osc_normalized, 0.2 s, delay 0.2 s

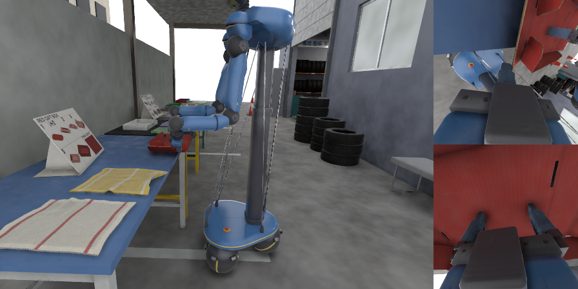R 460 -75 815, 1 0 -100, 2 -100 0, 94. L 385 229 857, 3 -64 -77, -7 -76 64, 0. Base. Camera 195 1505 1232, -2 -97 -26, -100 1 3

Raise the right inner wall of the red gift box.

[0.000, 0.000, 0.000, 0.000, 0.000, 0.000, -1.00, 0.057, -0.053, 0.024, -0.076, 0.007, -0.002, 0.15, 0.000, 0.000, 0.000]
